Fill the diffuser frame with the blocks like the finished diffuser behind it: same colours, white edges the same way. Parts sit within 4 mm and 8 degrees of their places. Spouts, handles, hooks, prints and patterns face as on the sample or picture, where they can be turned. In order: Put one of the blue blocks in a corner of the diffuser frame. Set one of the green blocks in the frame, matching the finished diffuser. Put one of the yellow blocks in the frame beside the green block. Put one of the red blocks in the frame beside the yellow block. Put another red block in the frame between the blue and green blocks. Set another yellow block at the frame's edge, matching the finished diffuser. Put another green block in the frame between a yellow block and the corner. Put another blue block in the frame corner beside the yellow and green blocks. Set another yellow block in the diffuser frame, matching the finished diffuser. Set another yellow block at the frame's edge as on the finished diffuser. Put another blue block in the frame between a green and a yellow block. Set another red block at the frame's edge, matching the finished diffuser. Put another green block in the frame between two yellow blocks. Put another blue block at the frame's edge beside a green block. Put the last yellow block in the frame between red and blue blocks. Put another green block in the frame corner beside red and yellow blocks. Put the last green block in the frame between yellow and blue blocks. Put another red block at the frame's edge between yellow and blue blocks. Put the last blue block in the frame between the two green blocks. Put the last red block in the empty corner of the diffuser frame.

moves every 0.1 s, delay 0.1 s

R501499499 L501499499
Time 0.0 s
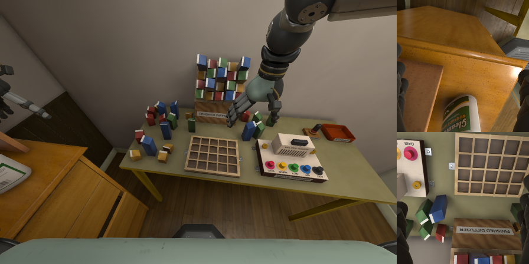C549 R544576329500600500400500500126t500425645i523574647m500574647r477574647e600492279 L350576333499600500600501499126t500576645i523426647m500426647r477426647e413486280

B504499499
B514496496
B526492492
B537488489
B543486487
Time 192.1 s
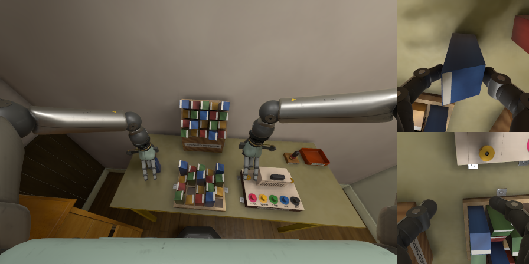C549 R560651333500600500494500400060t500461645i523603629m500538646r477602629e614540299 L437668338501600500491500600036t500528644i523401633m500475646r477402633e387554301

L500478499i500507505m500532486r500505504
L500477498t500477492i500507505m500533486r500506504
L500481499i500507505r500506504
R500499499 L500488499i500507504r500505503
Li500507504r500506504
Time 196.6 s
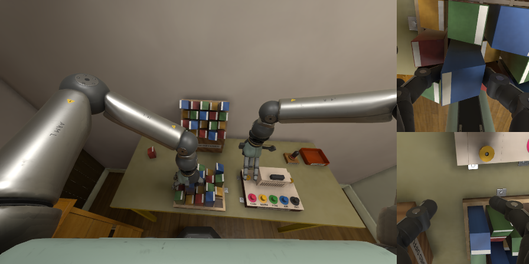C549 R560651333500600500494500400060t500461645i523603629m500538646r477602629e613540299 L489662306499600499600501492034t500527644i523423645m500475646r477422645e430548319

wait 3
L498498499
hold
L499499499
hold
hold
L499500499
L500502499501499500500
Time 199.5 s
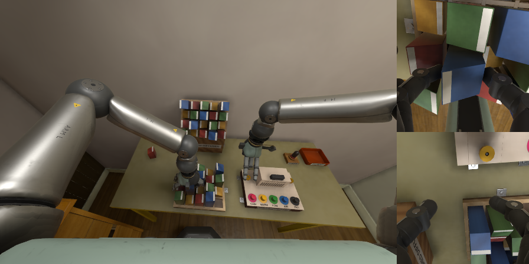C549 R560651333500600500494500400060t500461645i523603629m500538646r477602629e613540299 L489666306499600500600501493040t500531644i523422645m500472646r477422645e431552319

L499485499t500509500i500486492r500486492
L496475501500498500500t500505500i500487491r500487491e493479498
L493469504500495500500i500490493r500490493
L488475510500490500500i500492495r500492495
L482486515500486500500i500495497r500495497
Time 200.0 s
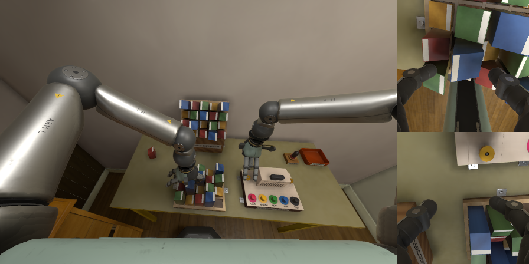C549 R560651333500600500494500400060t500461645i523603629m500538646r477602629e613540299 L487655308499600500600501499059t500539644i523404634m500462646r477404634e428544318

L479493518500484500500i500495496r500495496
L477496519500482500500
L477497519500481500500i500496497r500497497
L478498519500481500500
L478498519500482500500
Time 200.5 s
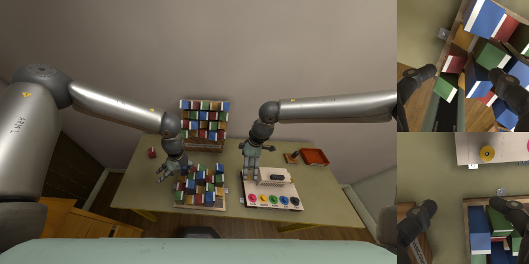C549 R560651333500600500494500400060t500461645i523603629m500538646r477602629e613540299 L476652318499600500595501531059t500539644i523399631m500462646r477400631e415541315

L478498519500482500500i500499499r500496497
L478499519500482500500
L478501519501482500500r500497498
L478503518501482500500
L477505519500481500500e489503495
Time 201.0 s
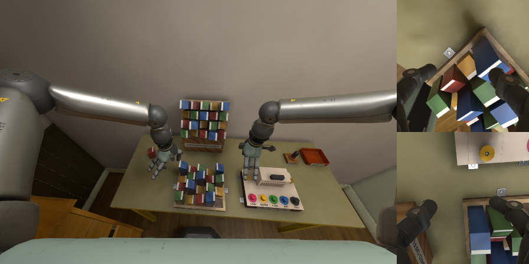C549 R560651333500600500494500400060t500461645i523603629m500538646r477602629e613540299 L464652329500600500579500562059t500539644i523397629m500462646r477397628e404542311

L477506519500481500500
L478506519500482500500
L479507518500482500500
L479506518501482500500
L479506518501482500500
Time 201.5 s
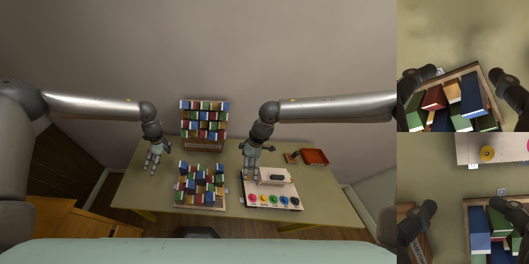C549 R560651333500600500494500400060t500461645i523603629m500538646r477602629e613540299 L452656340500600500552500585059t500539644i523397629m500462646r477398630e398545308

L478507519500482500500
L478507519500482500500
L478507519501482500500
L479507518501482500500
L478506518500482500500
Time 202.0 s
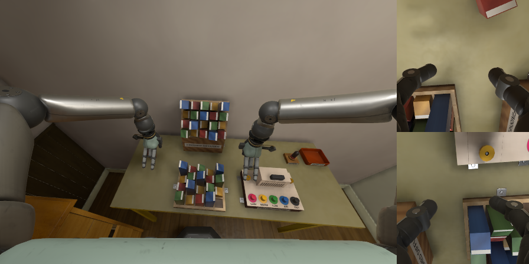C549 R560651333500600500494500400060t500461645i523603629m500538646r477602629e613540299 L441660351500600500520500598059t500539644i523397629m500462646r477398630e394549306

L478507518500482500500
L479507518501482501500
L480508517501483501500
L483510515500485500500
L487509511500489500500
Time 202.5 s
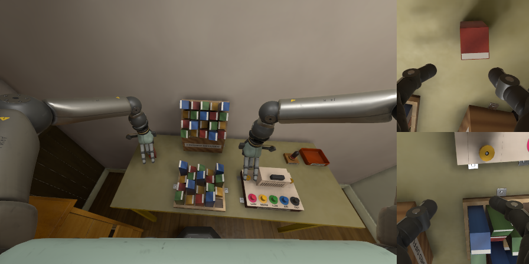C549 R560651332500600500494500400060t500461645i523603629m500538646r477602629e613540299 L429664361500600500486499599059t500539644i523397629m500462646r477398630e394554306

L492507506501494500500
L497503502501497500500
hold
hold
hold
hold
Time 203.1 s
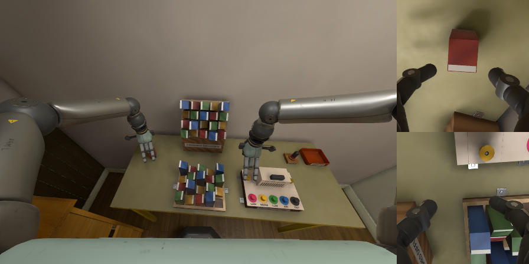C549 R560651332500600500494500400060t500461645i523603629m500538646r477602629e613540299 L426667364500600501477499597059t500539644i523397629m500462646r477398630e395557306

hold
hold
L501499499
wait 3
L500511498t500497501m500503501
L500522498t500493501m500507501
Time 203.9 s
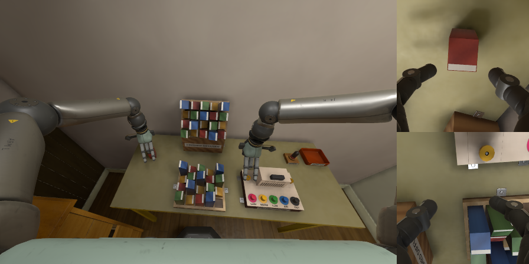C549 R560651332500600500494500400060t500461645i523603629m500538646r477602629e613540299 L427667364500600501477499597059t500539644i523397629m500462646r477398630e395557306

L500522498t500490500m500510500e510511505
L500517499t500488500m500512500
L500509499t500496499m500505499r500500499
L500504498t500489498i500504504m500516496r500502501
L500501498t500497499i500501500m500504499r500499499
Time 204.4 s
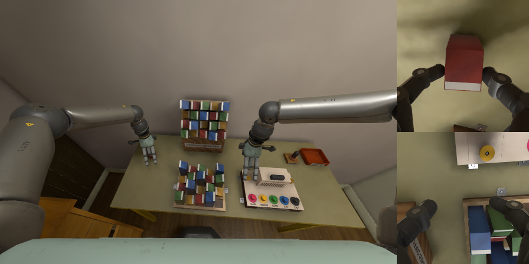C549 R560651332500600500494500400060t500461645i523603629m500538646r477602629e613540299 L427677363500600501478499597039t500529645i523397629m500473647r477398630e398562308

L500500499t500488497i500503503m500516495r500499499
L500497499t500480494i500505504m500528490r500501500
L500493499t500476492i500506505m500534486r500504503
L500485499i500506505r500506504
L500479499i500506505r500504503
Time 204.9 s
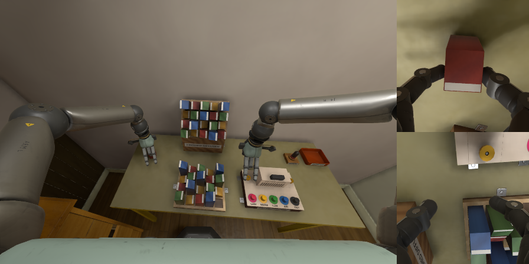C549 R560651332500600500494500400060t500461645i523603629m500538646r477602629e613540299 L427676363500600501478499597034t500527645i523403634m500475646r477406636e398562307

L500477499i500507505r500502501
L500480499i500505504m500534485
L500489499
Li500503502r500498499
L500499499
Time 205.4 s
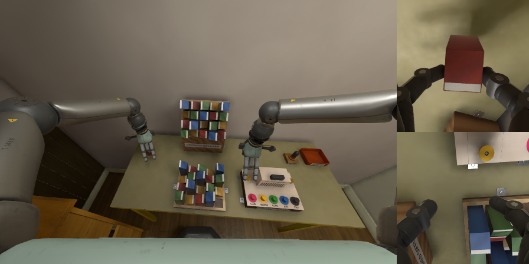C549 R560651333500600500494500400060t500461645i523603629m500538646r477602629e613540299 L427667364500600501477499597034t500527645i523410639m500475646r477414642e395556307

hold
L501497498
L503491497
L506483494500501500500
L517475487500502500500
